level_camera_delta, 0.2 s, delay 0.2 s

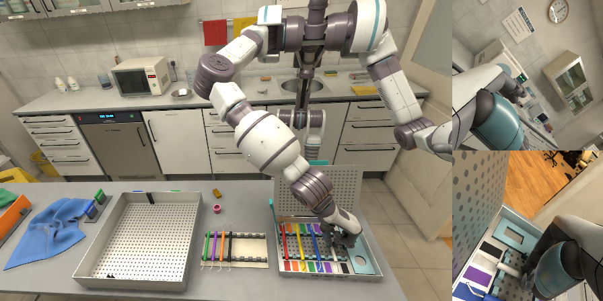R 281 668 373, -10 99 -10, 98 8 -20, 0, tips 20 48 153, 25 68 154, 9 54 88. L 429 295 294, -100 -1 -1, -1 12 99, 119, tips 21 14 152, 30 -130 154, 6 -130 154. Base. Camera 703, -5 60 80, 100 8 0

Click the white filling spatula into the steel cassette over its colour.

R466462488501500501500t500495500i499505500m500500504 L500498499500500500500t500500500 B500500500
